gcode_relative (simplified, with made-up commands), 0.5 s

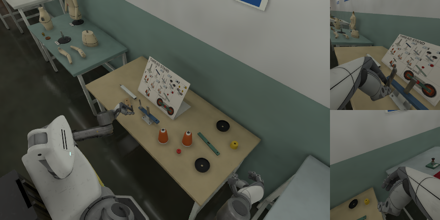R 561 -433 394, 51 57 -64, 74 -67 0, 40, tips 14 23 134, 25 78 136, 7 79 135, -11 43 71. L 543 344 128, 68 -34 -65, -45 -89 -1, 1, tips 16 -35 134, 18 -58 136, 7 -48 68, -11 -47 60. Base. Camera 113 -458 1192, 43 47 -77, 73 -68 0

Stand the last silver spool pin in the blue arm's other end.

T1 G91 G1 X0.3 Y-0.7 Z-0.4 A0.0 B0.0 C0.0 S40.0
T2 G91 G1 X61.0 Y-98.4 Z-8.6 A-0.2 B-0.1 C-2.2 S0.0
